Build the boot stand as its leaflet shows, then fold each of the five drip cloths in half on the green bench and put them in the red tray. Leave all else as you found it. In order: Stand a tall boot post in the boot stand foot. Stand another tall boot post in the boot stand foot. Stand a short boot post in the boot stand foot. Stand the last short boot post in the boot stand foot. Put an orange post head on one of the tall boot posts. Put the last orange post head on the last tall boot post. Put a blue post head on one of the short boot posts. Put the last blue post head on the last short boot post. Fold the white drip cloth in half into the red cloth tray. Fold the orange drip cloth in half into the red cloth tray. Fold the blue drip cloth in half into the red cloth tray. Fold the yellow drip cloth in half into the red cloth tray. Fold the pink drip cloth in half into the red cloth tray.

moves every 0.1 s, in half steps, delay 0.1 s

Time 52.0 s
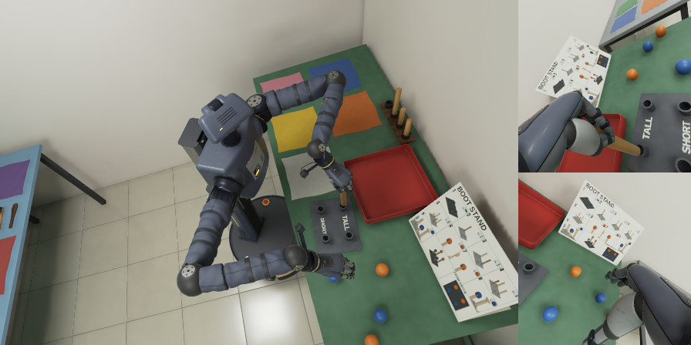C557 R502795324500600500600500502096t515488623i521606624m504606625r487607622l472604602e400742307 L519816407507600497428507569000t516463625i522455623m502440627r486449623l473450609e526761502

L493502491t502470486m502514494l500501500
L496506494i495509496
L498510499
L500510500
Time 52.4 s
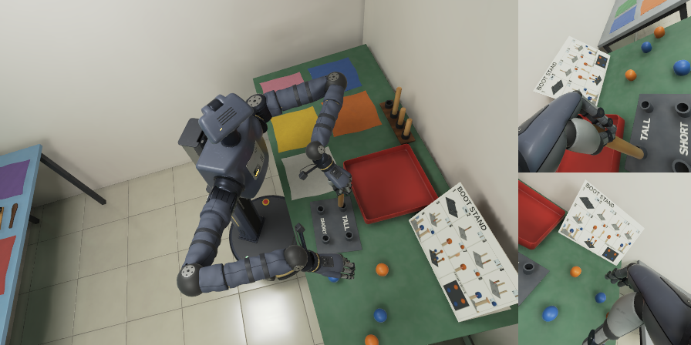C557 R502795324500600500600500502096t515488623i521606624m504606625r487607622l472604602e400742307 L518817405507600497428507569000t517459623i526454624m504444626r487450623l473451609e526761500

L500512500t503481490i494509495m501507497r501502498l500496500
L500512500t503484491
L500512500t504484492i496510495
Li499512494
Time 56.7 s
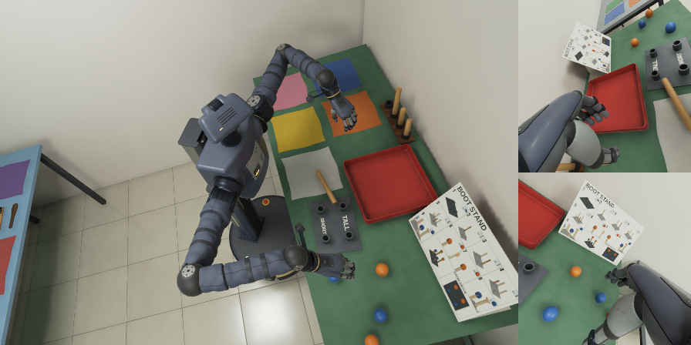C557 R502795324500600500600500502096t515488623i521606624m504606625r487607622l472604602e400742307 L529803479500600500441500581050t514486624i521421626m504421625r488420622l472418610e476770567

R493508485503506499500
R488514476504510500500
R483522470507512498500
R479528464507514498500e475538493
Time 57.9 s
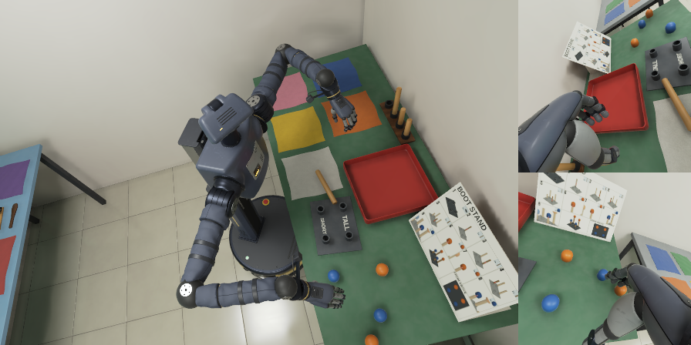C557 R493817310504598518597500476096t515488623i521606624m504606625r487607622l472604602e387773304 L529802479500600500441500581050t514486624i521421626m504421625r488420622l472418610e476770567

R526594557522504500500e525610514
R541588579522500500500e540608517
R551582603520496499500e553606524
R560570625518492498500e568602530
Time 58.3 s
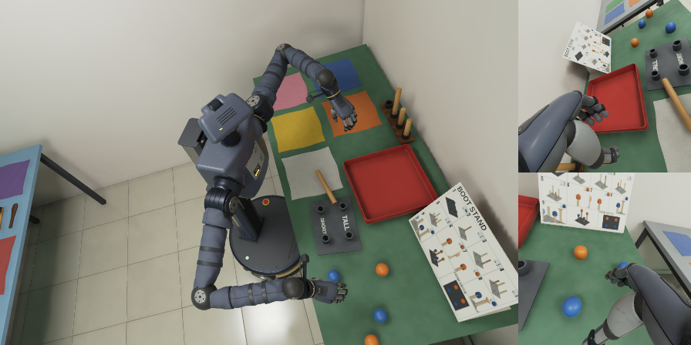C557 R498839323506593535596505472096t515488623i521606624m504606625r487607622l472604602e392796306 L529802479500600500441500581050t514486624i521421626m504421625r488420622l472418610e476770567

R567554645516486497500e580594537
R572538662515480495500e593584542
R571520674511478493500e603572550
R564506682507474492500e610558554
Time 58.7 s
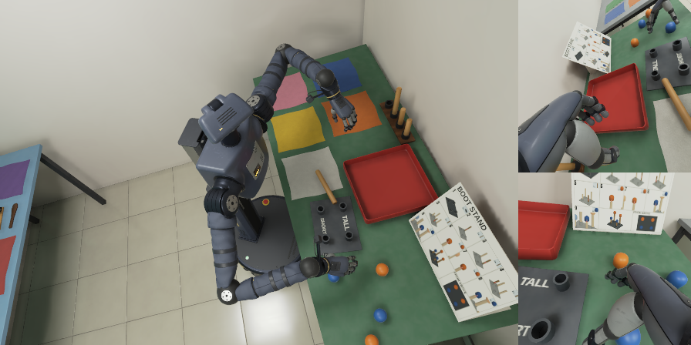C557 R510851349503589546598506480096t515488623i521606624m504606625r487607622l472604602e409817314 L529802479500600500441500581050t514486624i521421626m504421625r488420622l472418610e476770567

R550492690501472492500e612542559
R529490690495470496500e611530563
R504488683489470500500e607520568
R480490666481472504500e599514572
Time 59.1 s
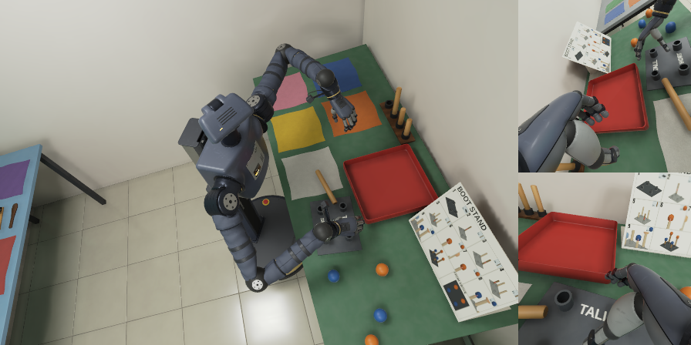C557 R523851394496587548600502503096t515488623i521606624m504606625r487607622l472604602e433826327 L529803479500600500441500581050t514486624i521421626m504421625r488420622l472418610e476770567

R466488647475474503500e592506573
R458484627471478502500e586496573
R456482610471480498500e578490572
R456480593472484494500e568486569
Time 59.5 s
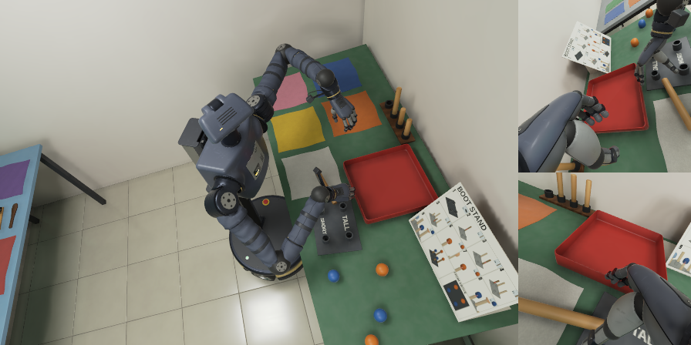C557 R516849425486594531597507521096t515488623i521606624m504606625r487607622l472604602e454828343 L529803479500600500441500581050t514486624i521421626m504421625r488420622l472418610e476770567

R460478579474488490500e561482566
R463476565476490489500e552478560
R467478554479492488500e543478555
R471480543483494489500e535480548
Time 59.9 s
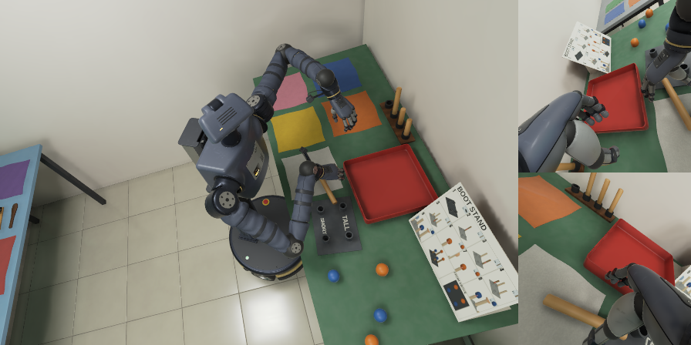C557 R508845442491599511595506530096t515488623i521606624m504606625r487607622l472604602e467824357 L529803479500600500441500581050t514486624i521421626m504421625r488420622l472418610e476770567

R477482532485496490500
R480484525489496489500
R485488518492496493500
R489494511495498496500
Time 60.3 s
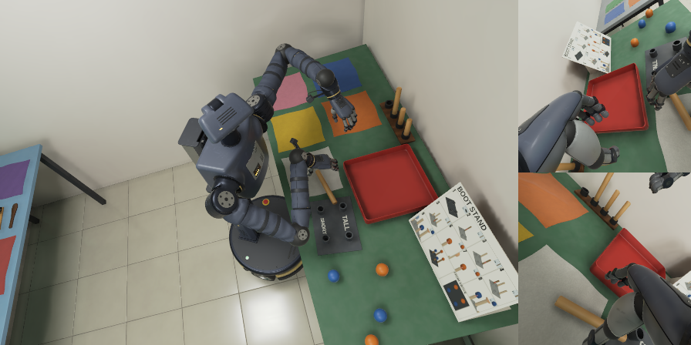C557 R503841449499600499595501532096t515488623i521606624m504606625r487607622l472604602e473821366 L529803479500600500441500581050t514486624i521421626m504421625r488420622l472418610e476770567

R496498505
hold
hold
R501504498t500504501i500496501m500496500r500496500l500497502
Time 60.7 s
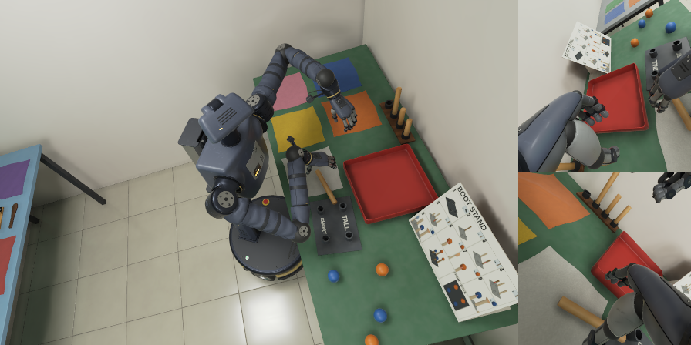C557 R501840451501600497594500533096t515488623i521606624m504606625r487607622l472604602e474820368 L529803479500600500441500581050t514486624i521421626m504421625r488420622l472418610e476770567

R501510498t500512501i500488501m500488500r500488500l500491505
R500518500t500511501i500488501m500488500r500488500
R500526500t500513500i500488500m500488500r500488500l501491504
R498532499t500512500i500489500m500488500r500488500l501490503
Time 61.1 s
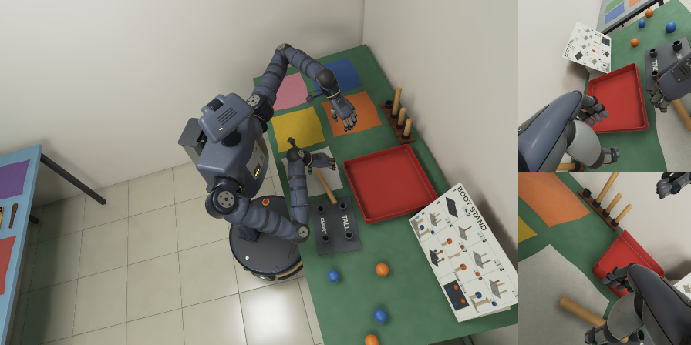C557 R502842451501600497594500533083t515498624i521595626m504597625r488597622l472597606e473821368 L529803479500600500441500581050t514486624i521421626m504421625r488420622l472418610e476770567

R500536500t500512500i500489500m500488500r500488500l501491502e493508491
R500540500t500507500i500496500m500494500r500495500l500492501
R501542498t500505500i500496500m500495500r500495500l500495500
R500542500t500504500m500499500
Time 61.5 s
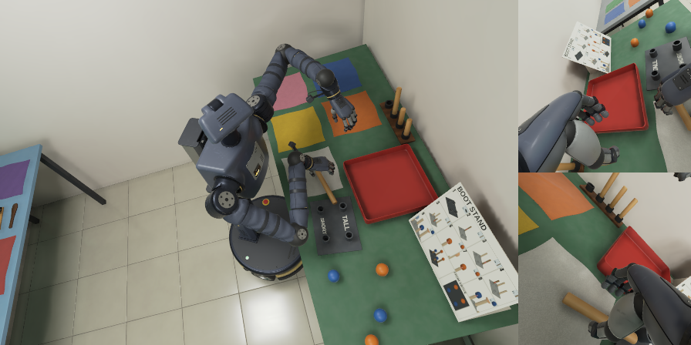C557 R502851451501600497594500533057t515511624i521583626m504584625r488584622l473585609e471823366 L529803479500600500441500581050t514486624i521421626m504421625r488420622l472418610e476770567

R500542500498500499500t501512499i500493499m500497499
R500542500t500503500i500498500m500499500
R500540500t500498500m500499500
R500534500
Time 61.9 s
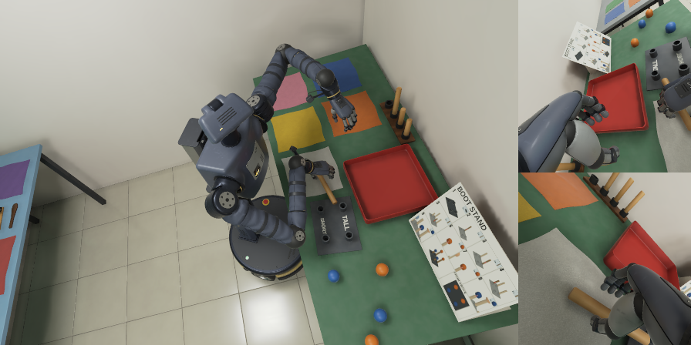C557 R502860451501600496594500533047t516518624i521579625m504581625r488581622l473583609e468826365 L529803479500600500441500581050t514486624i521421626m504421625r488420622l472418610e476770567

R499526497i500501500m500499500
R501520498
R500514500
hold
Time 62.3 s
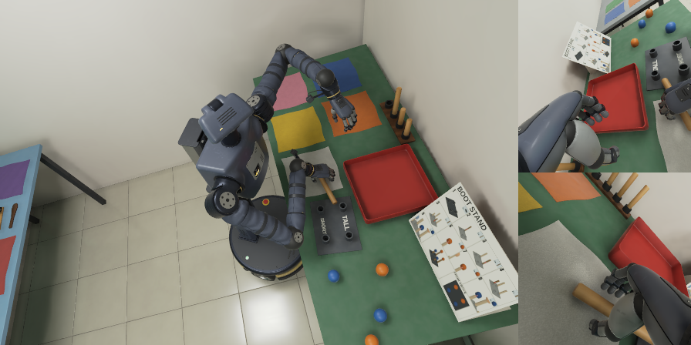C557 R502865450501600496594500533052t515513624i521580625m504580625r488581622l473583609e466828365 L529803479500600500441500581050t514486624i521421626m504421625r488420622l472418610e476770567

R500502500
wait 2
Rt500504500i500496500m500496500r500496500l500495500
Rt500512500i500488500m500488500r500488500l500487500
Rt500512500i500488500m500488500r500488500
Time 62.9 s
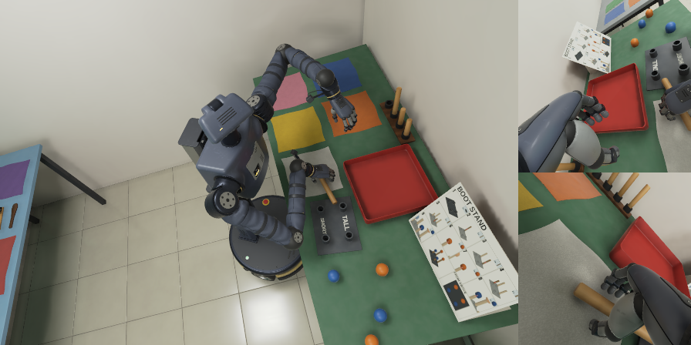C557 R502866451501600496594500533051t515514624i521580625m504580625r488580622l473582609e466829365 L529803479500600500441500581050t514486624i521421626m504421625r488420622l472418610e476770567

Rt500511500i500488500m500488500r500488500l500488500
Rt500509500i500494500m500495500r500495500l500495500
Rt500503500i500495500m500495500r500495500l500496500
Rt500503500l500498500
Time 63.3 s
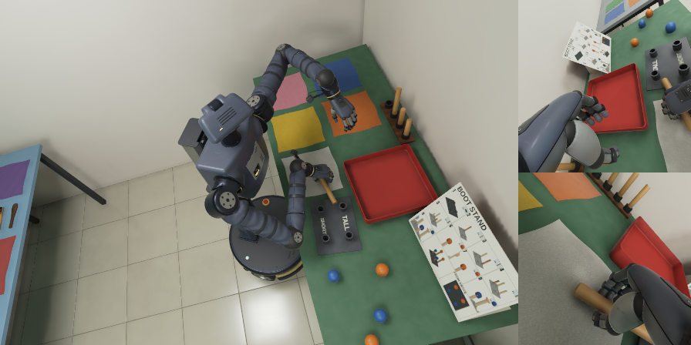C557 R502866451501600496594500533023t515527624i521566626m504566625r488566622l473567609e466829365 L529803479500600500441500581050t514486624i521421626m504421625r488420622l472418610e476770567

Rt500507498i500495499m500498499r500494500l500495500
Rt502518494i500491497m500496498
Rt502520493i500490496r500497499
Rt501516495i499491497r500496499
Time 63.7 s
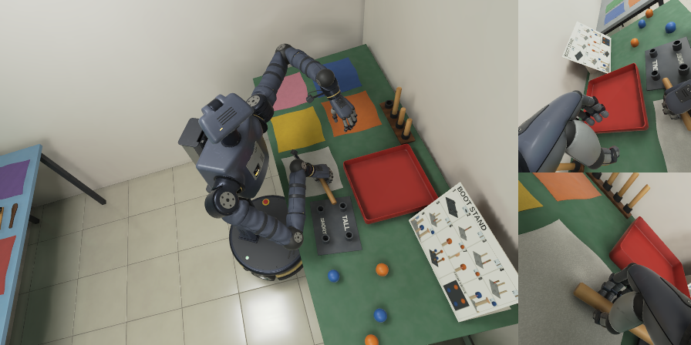C557 R502866451501600496594500533019t516529624i521564626m504564625r487563622l472563609e466829365 L529803479500600500441500581050t514486624i521421626m504421625r488420622l472418610e476770567

Ri499489497m500495499l500498500
hold
Rt500514496l500498500
Rt499513496i500490497m500496499
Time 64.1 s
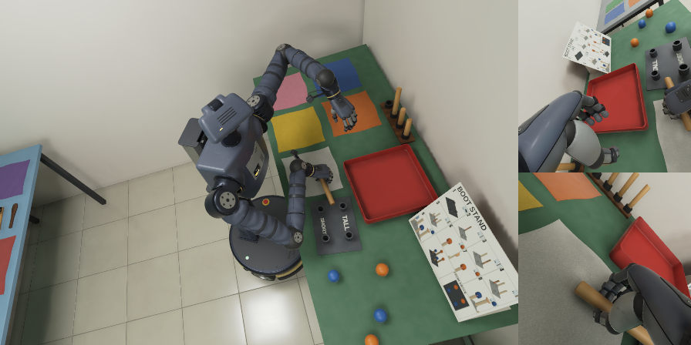C557 R502866451501600496594500533018t516530624i521564625m504563625r487562622l472561609e466829365 L529803479500600500441500581050t514486624i521421626m504421625r488420622l472418610e476770567

R498498499t499511497i500492498m500497499
R498492499t499510497i500493498m500498499
R500484500t499509498i500494499e509490499
R500474500t498508498m500499499
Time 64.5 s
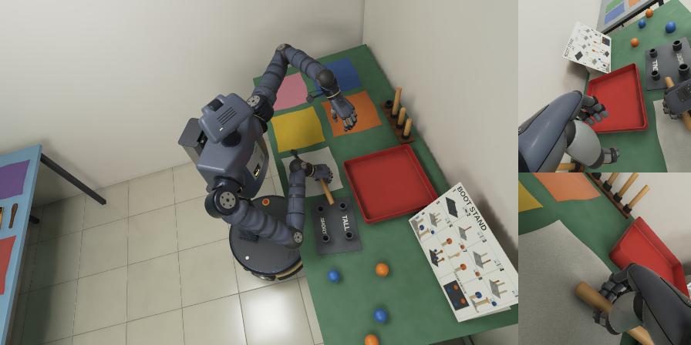C557 R502865450501600496594500533019t516529624i521564625m504563625r487562622l472560609e466829365 L529803479500600500441500581050t514486624i521421626m504421625r488420622l472418610e476770567

R500466500
R502456501503500499500t498507498i500495498
R503448499504500500500r500499499
R505446493513502500500t500506499i500496499
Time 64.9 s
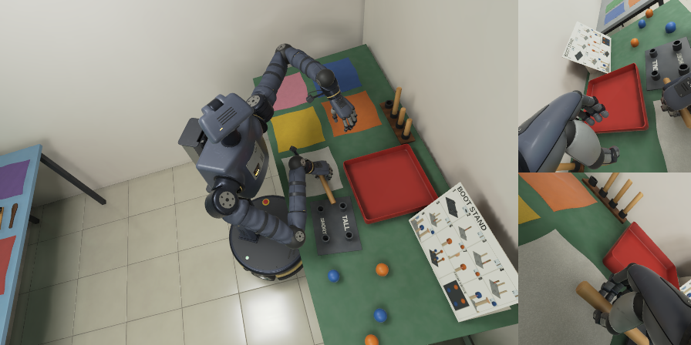C557 R502857451501600498594499533020t514528624i521563626m504564625r487560622l472560609e468826365 L529803479500600500441500581050t514486624i521421626m504421625r488420622l472418610e476770567

R509448493521504501500t501509498
R512456492525506503500t501510498i499495499
R512460490525504503500e490498470
R513462488525504501500t501509498i499493498m501497500l500499500e487498467
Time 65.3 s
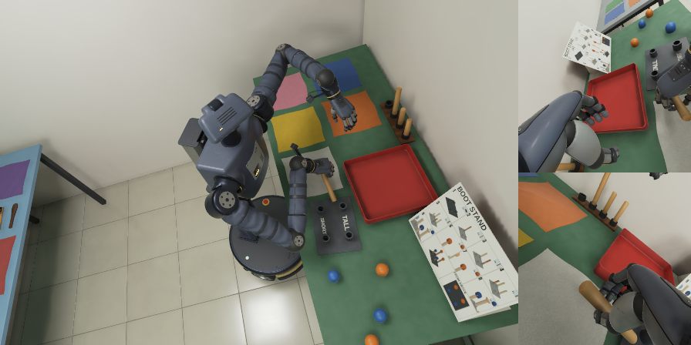C557 R504847450500599512595496530019t514530624i521564626m504564625r487560621l472560609e467825361 L529803479500600500441500581050t514486624i521421626m504421625r488420622l472418610e476770567

R511464487525506501500t501508498e482502468
R511464487527506502500t502507498i500494498
R513464483527504502500t502506499
R512466481527504502500t501505499i500496499m500498499
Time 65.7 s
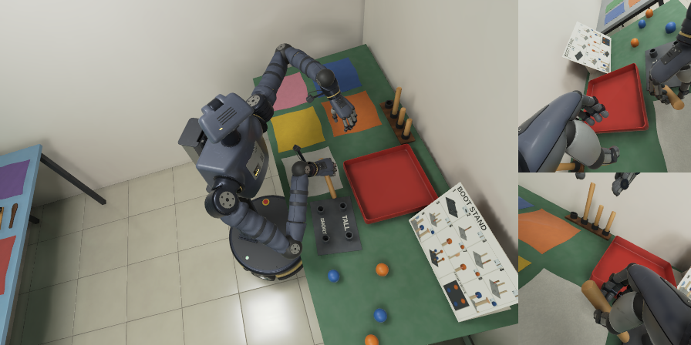C557 R507838448500595531596492525019t514529624i521563626m505563626r487560621l472559609e464826355 L529803479500600500441500581050t514486624i521421626m504421625r488420622l472418610e476770567

R512468481527504502500t501505499m500499499
R512468479525506501500t501505499
R513470477525506501500t501504499
R513474477527504502500
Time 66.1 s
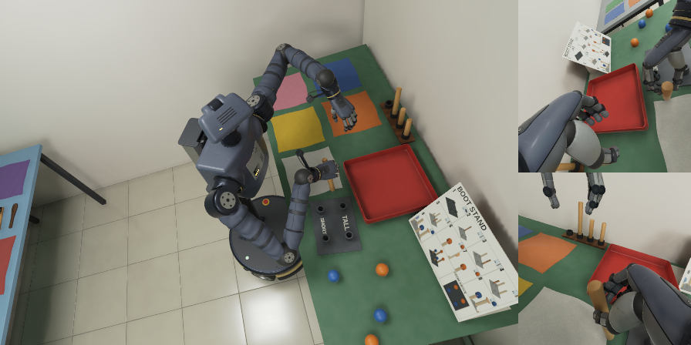C557 R509831444500587549597488520019t515529624i521564626m505562625r487560621l472559609e459827348 L529803479500600500441500581050t514486624i521421626m504421625r488420622l472418610e476770567

R512474475527504502500t501505499
R510476474527506502500
R511476472527506502500t501506499m500499500
R511480472525504501500
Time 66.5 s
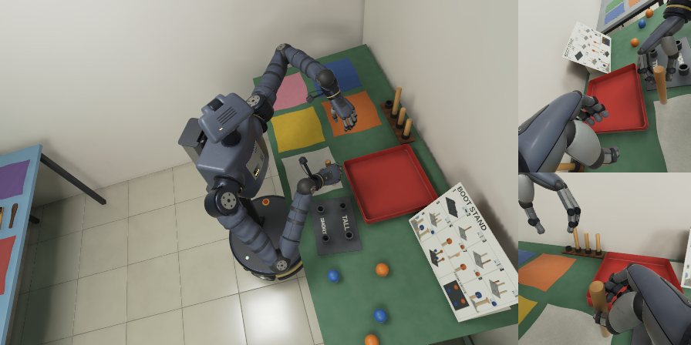C557 R512825439501576565598487514019t515529624i521564626m505562625r487560621l472559609e452829342 L529803479500600500441500581050t514486624i521421626m504421625r488420622l472418610e476770567

R513482471525504501500
R512484468527504502500t501505499
R510486467527506502500t501504499
R509488469527506502500t501503499i500496499
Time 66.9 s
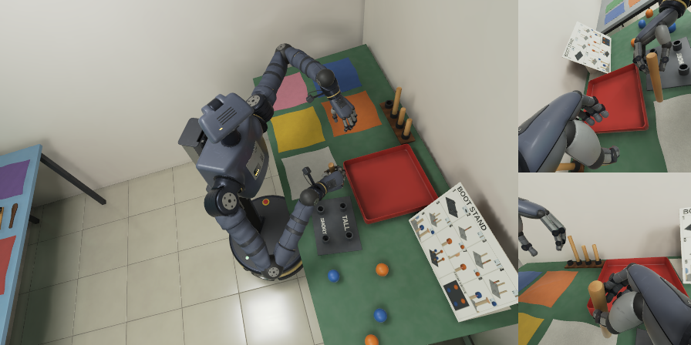C557 R514821433503562579599486508019t515529624i521564626m505562625r487560621l472559609e444830337 L529803479500600500441500581050t514486624i521421626m504421625r488420622l472418610e476770567

R509490469527504502500t501502499r500501500
R511492466527504502500i500497499m499500500
R511496466527504502500t501504499e468496477
R509498465527506502500t501506499i500496499e468494477
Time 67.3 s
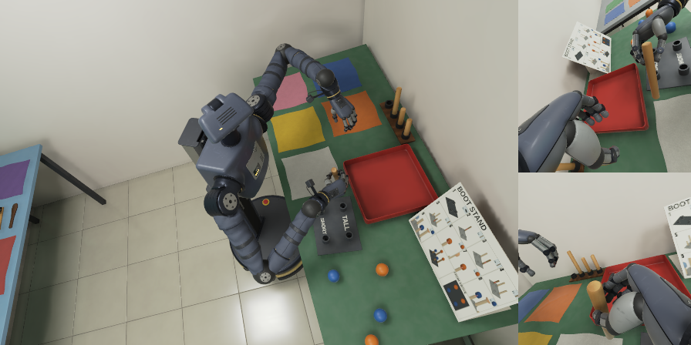C557 R517818427505545589599486502019t515528624i521563626m504562625r487561621l472559609e436831333 L529803479500600500441500581050t514486624i521421626m504421625r488420622l472418610e476770567

R510500463525506501500t501508499i500495499m500499500e469494480
R509500465525504501500t501509499
R509502465527504502500t501508499
R509504465527504502500t501506499
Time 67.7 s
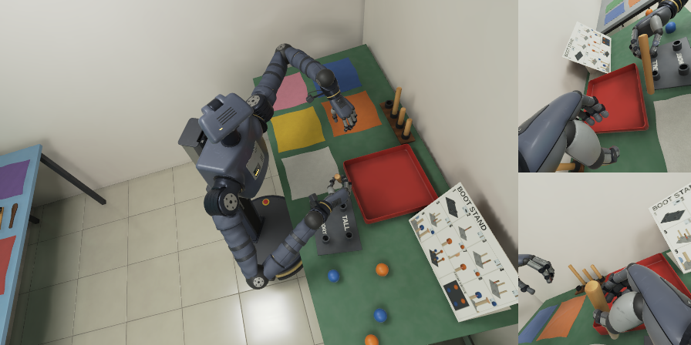C557 R519818420507530595599487496018t515529624i521564626m504562625r487561621l472559609e430829329 L529803479500600500441500581050t514486624i521421626m504421625r488420622l472418610e476770567

R509508465525506503500t501504499i499495499
R508508469523506502500t501503499i499496499
R504506472519504501500t501502499m500499500r500501500
R504506478517502500500i500497499
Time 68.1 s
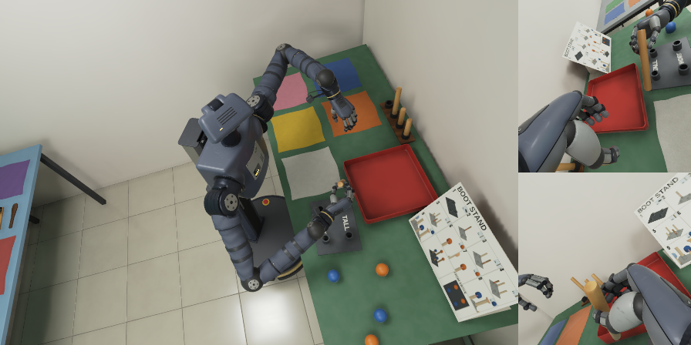C557 R521818412511510599599490490019t515528625i521563626m504562625r487561621l472559609e425829326 L529803479500600500441500581050t514486624i521421626m504421625r488420622l472418610e476770567

R504504482515502501500t500502499
R502504488511502500500
R502502490506502500500i500498500r500501500
Rt501504500
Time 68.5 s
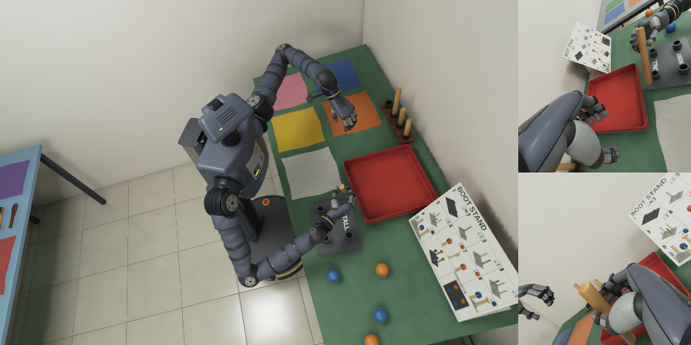C557 R522819409513501599599491487020t515527624i521563626m504562625r487562621l472559609e420835332 L529803479500600500441500581050t514486624i521421626m504421625r488420622l472418610e476770567

R499500497502500501500t501506499
Rt501505499i500497499
hold
Rt500505499
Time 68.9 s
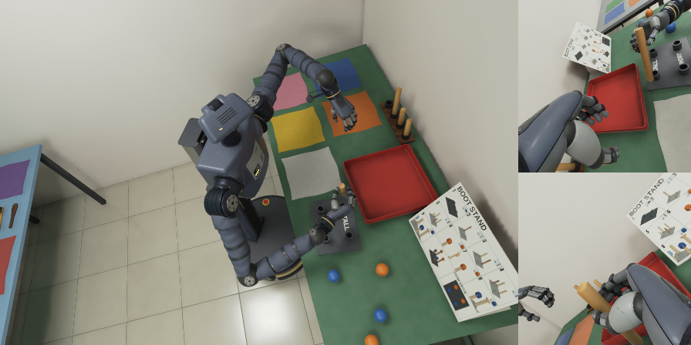C557 R522819408513500599599492487020t515528624i521563626m504562626r487563621l472559609e420836333 L529803479500600500441500581050t514486624i521421626m504421625r488420622l472418610e476770567

R500498500498500499500t501510498i500495499m501498499
R500500500496500500500t501515496i500493498m501496498r500499500
R500500500493500502500t502516496i499491497
R500500500490500503500i499490497m500495498l500499500
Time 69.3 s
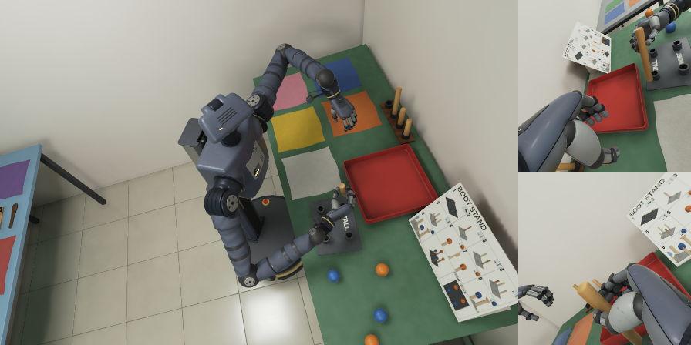C557 R522819408513501599599492487019t515529624i521563626m504562625r487563621l472559609e420835332 L529803479500600500441500581050t514486624i521421626m504421625r488420622l472418610e476770567

R500500500488500504500e520458458
R500500500485500505500r500499500
R501500498483500504500
R501500498483500504500
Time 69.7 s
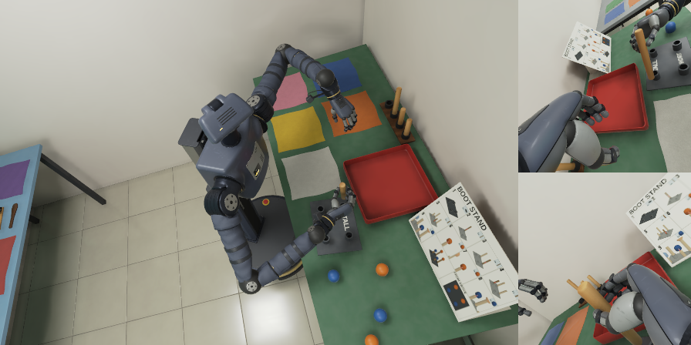C557 R522820408513512598599493488018t515529624i521563626m504562625r487561621l472558609e424827324 L529803479500600500441500581050t514486624i521421626m504421625r488420622l472418610e476770567

R500500500485498505500t501514496i500491497
R500500500485500505500t501513496e513472483
R500500500486500503500
R499498497489500502500t502513497
